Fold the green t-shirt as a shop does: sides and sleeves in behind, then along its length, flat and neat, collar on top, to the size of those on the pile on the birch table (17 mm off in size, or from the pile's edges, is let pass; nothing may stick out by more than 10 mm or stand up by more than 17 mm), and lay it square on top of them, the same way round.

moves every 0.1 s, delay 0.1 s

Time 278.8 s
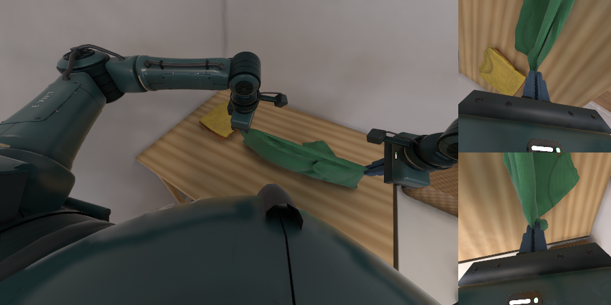C553 R600593308510595531529467590004e636532229 L514586343510594532471533410003e433538326 E514553

R509471527510500496500 L504468522509500497500e500486500
R509471526509500497500e499494506 L504469523509500497500e499484499
R509472526509500497500 L505470522510500497500
R509473525509500497500 L505470521510500497500
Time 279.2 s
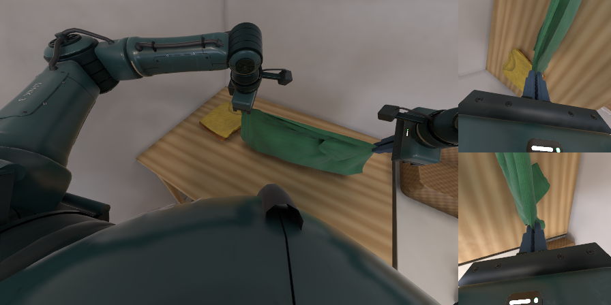C553 R603581320514589544527454584004e636528231 L515572352514588544472547416003e432532326 E514553

R509473525509500497500 L505470521509500497500
R508476523509500497500 L505474520508500497500
R508478522509500497500 L505476519508500497500
R507478520508500497500 L504476518508500497500
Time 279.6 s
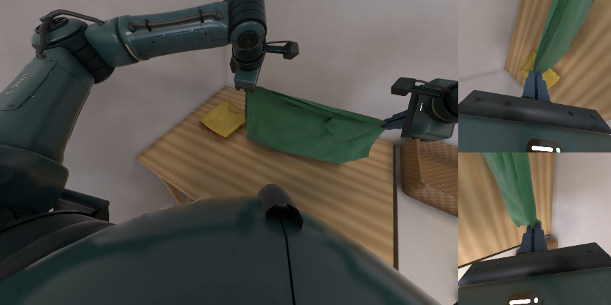C553 R607569331518581555525442577004e635526234 L517560361518581555475558423003e433527325 E514553

R507480519507500497500 L504478517508500497500
R506481518507500497500 L504480517507500498500
R506483516507500498500 L504482516506499498500
R506484515506500498500 L504483514506499498500
